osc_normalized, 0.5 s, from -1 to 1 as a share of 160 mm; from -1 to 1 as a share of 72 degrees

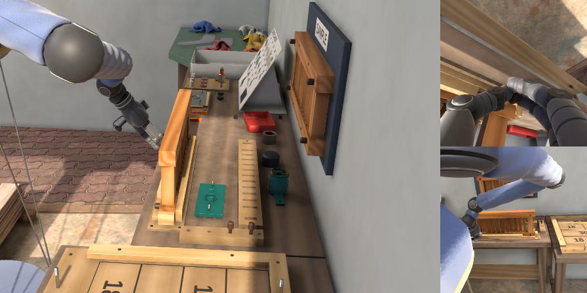R 656 60 13, 52 26 -81, -54 84 -8, 0, tips 0 -11 175, 15 -1 173, -15 15 178. Base. Camera 909 -1468 698, -3 91 -41, 100 5 4

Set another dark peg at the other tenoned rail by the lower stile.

[0.100, 0.032, -0.004, -0.003, -0.017, 0.000, 1.00, 0.000, 0.000, 0.000, 0.000, 0.000, 0.000, 0.000, 0.000, 0.000, 0.000, 0.000, 0.000]
